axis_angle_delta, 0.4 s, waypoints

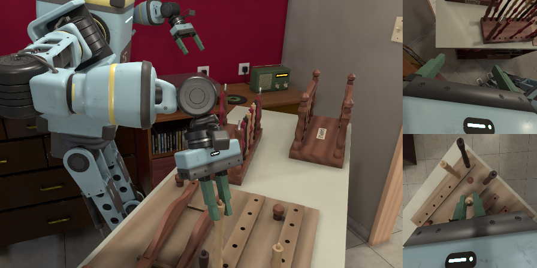R 338 -693 206, 20 -37 -91, -88 -48 0, 16. L 339 350 296, 49 -42 -76, -64 -76 0, 110. Base. Camera 265 -1178 585, 7 90 -42, 100 -7 2

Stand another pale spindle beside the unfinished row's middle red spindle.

right position: 1.5 16.2 3.5; rotation: 0.02 0.02 1.00 5.5; gripper: 0.0
left position: 0.0 0.0 0.0
base: 0.0 0.0 0.0
